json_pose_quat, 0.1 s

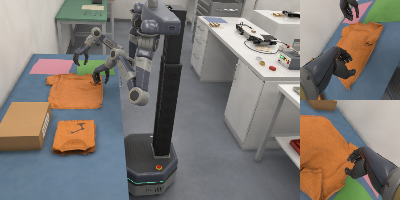R 469 -174 931, 1 0 -100, 94 33 1, 26, tips 16 29 123, 21 68 125, 4 71 125, -13 71 122, -28 73 109. L 330 63 920, 0 0 -100, -85 52 0, 31, tips 15 -25 125, 21 -70 125, 4 -71 125, -12 -72 122, -28 -74 109. Base. Camera 319 1609 1727, -17 -84 -52, -99 15 7
{"right": {"position": [0.469, -0.174, 0.931], "rotation": [0.003, 0.577, 0.817, 0.003], "gripper": 0.026, "thumb": [0.016, 0.029, 0.123], "index": [0.021, 0.068, 0.125], "middle": [0.004, 0.071, 0.125], "ring": [-0.013, 0.071, 0.122], "little": [-0.028, 0.073, 0.109]}, "left": {"position": [0.330, 0.063, 0.920], "rotation": [0.000, -0.489, 0.872, 0.000], "gripper": 0.031, "thumb": [0.015, -0.025, 0.125], "index": [0.021, -0.070, 0.125], "middle": [0.004, -0.071, 0.125], "ring": [-0.012, -0.072, 0.122], "little": [-0.028, -0.074, 0.109]}, "base": [0.000, 0.000, 0.000]}

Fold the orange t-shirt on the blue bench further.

{"right": {"position": [0.437, -0.158, 0.920], "rotation": [0.003, 0.605, 0.796, 0.002], "gripper": 0.027, "thumb": [0.016, 0.030, 0.123], "index": [0.021, 0.069, 0.125], "middle": [0.004, 0.071, 0.126], "ring": [-0.013, 0.070, 0.122], "little": [-0.028, 0.071, 0.109]}, "left": {"position": [0.338, 0.103, 0.907], "rotation": [0.000, -0.552, 0.834, 0.000], "thumb": [0.015, -0.024, 0.124], "index": [0.021, -0.069, 0.125], "ring": [-0.012, -0.070, 0.122], "little": [-0.028, -0.073, 0.109]}}
